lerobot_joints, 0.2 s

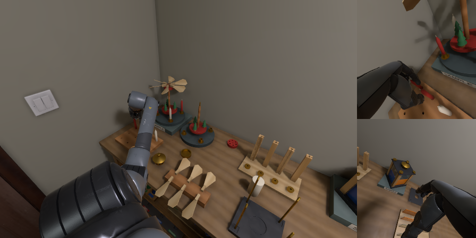R joints 64 93 -49 109 -98 67 -142, 549 -256 1149, 0 0 -100, 100 0 0, 96, tips 17 -13 122, 29 106 123, 6 107 125, -18 107 121. L joints 13 32 50 75 -10 -75 32, 354 789 933, 2 3 -100, -13 -99 -3, 12, tips 17 -26 124, 25 -66 125, 6 -44 75, -13 -40 67. Torso joints 701. Base. Head 54 36. Camera 101 71 1472, 48 65 -59, 81 -59 0
{"right_j1.pos": 64.3, "right_j2.pos": 92.9, "right_j3.pos": -49.2, "right_j4.pos": 109.4, "right_j5.pos": -97.7, "right_j6.pos": 67.2, "right_j7.pos": -142.4, "right_grip.pos": 100, "right_thumb_x.pos": 16.8, "right_thumb_y.pos": -12.7, "right_thumb_z.pos": 121.9, "right_index_x.pos": 29.1, "right_index_y.pos": 106.0, "right_index_z.pos": 123.5, "right_middle_x.pos": 5.6, "right_middle_y.pos": 107.0, "right_middle_z.pos": 124.6, "right_ring_x.pos": -18.0, "right_ring_y.pos": 106.8, "right_ring_z.pos": 121.1, "left_j1.pos": 13.4, "left_j2.pos": 32.0, "left_j3.pos": 50.2, "left_j4.pos": 75.4, "left_j5.pos": -10.0, "left_j6.pos": -74.9, "left_j7.pos": 32.5, "left_grip.pos": 13, "left_thumb_x.pos": 16.6, "left_thumb_y.pos": -26.4, "left_thumb_z.pos": 123.7, "left_index_x.pos": 25.3, "left_index_y.pos": -66.4, "left_index_z.pos": 124.6, "left_middle_x.pos": 5.6, "left_middle_y.pos": -43.6, "left_middle_z.pos": 74.7, "left_ring_x.pos": -13.1, "left_ring_y.pos": -40.2, "left_ring_z.pos": 66.6, "t1.pos": 701.1, "forward.pos": 0.0, "left.pos": 0.0, "turn_left.pos": 0.0, "pan.pos": 53.9, "tilt.pos": 36.0}

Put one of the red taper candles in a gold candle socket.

{"right_j1.pos": 64.2, "right_j2.pos": 93.0, "right_j3.pos": -49.1, "right_j4.pos": 109.5, "right_j5.pos": -97.6, "right_j6.pos": 67.2, "right_j7.pos": -142.4, "right_grip.pos": 100, "right_thumb_x.pos": 16.8, "right_thumb_y.pos": -12.7, "right_thumb_z.pos": 121.9, "right_index_x.pos": 29.1, "right_index_y.pos": 105.9, "right_index_z.pos": 123.5, "right_middle_x.pos": 5.6, "right_middle_y.pos": 107.0, "right_middle_z.pos": 124.6, "right_ring_x.pos": -18.0, "right_ring_y.pos": 106.8, "right_ring_z.pos": 121.1, "left_j1.pos": 12.9, "left_j2.pos": 31.1, "left_j3.pos": 49.9, "left_j4.pos": 73.6, "left_j5.pos": -10.5, "left_j6.pos": -72.2, "left_j7.pos": 33.5, "left_grip.pos": 13, "left_thumb_x.pos": 16.8, "left_thumb_y.pos": -26.1, "left_thumb_z.pos": 123.6, "left_index_x.pos": 25.2, "left_index_y.pos": -66.5, "left_index_z.pos": 124.5, "left_middle_x.pos": 5.6, "left_middle_y.pos": -43.7, "left_middle_z.pos": 74.3, "left_ring_x.pos": -13.2, "left_ring_y.pos": -40.3, "left_ring_z.pos": 66.0, "t1.pos": 701.1, "forward.pos": 0.0, "left.pos": 0.0, "turn_left.pos": 0.0, "pan.pos": 53.8, "tilt.pos": 36.0}
